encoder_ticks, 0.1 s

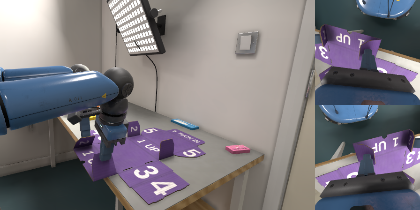R joints -11 -5 103 17 -95 13, 399 -89 55, 0 30 -95, 1 95 30, 0. L joints -10 -5 103 17 -95 12, 399 92 54, -1 -30 -95, 0 95 -30, 0. Torso joints 719. Base. Camera 210 -548 311, 61 76 -20, 79 -61 7
1928,1992,3224,2246,968,2195,0,1934,1993,3220,2247,965,2184,0,719,0,0,2048

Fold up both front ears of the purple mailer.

1894,1998,3172,2246,1024,2214,0,1900,1998,3171,2247,1019,2204,0,719,0,0,2048
